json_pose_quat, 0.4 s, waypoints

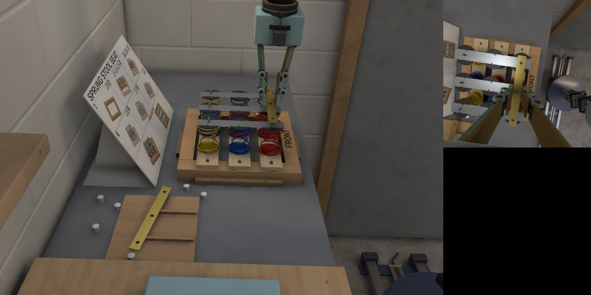R 597 -371 1024, 1 0 -100, -96 30 0, 23. Base. Camera 1049 648 1575, -24 -80 -55, -96 28 2
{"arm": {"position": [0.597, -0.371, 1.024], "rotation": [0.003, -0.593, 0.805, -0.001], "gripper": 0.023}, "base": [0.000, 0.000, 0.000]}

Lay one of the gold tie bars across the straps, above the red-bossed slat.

{"arm": {"position": [0.597, -0.371, 1.013], "rotation": [0.003, -0.593, 0.805, -0.002], "gripper": 0.000}}
